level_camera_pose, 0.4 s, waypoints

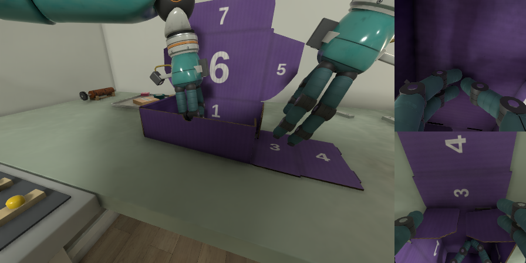R 160 89 246, -28 93 25, -48 9 -87, 92, tips 0 -55 145, 12 53 147, -12 55 146. L 2 132 314, 18 98 -9, 31 3 95, 0, tips 0 9 145, 12 -6 147, -12 -8 147. Base. Head 13 25. Camera 955, 0 42 91, 100 0 0
R540522312472593525452509413092t500500500i500500500m500500500 L500533328518598491531503595000t500500500i500500500m500500500 B500500500 E500500

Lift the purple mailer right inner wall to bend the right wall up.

R546519307477596516434497425090t500501500m500498500 L501535329519598491531503595002t500499499i500492500 B501500500
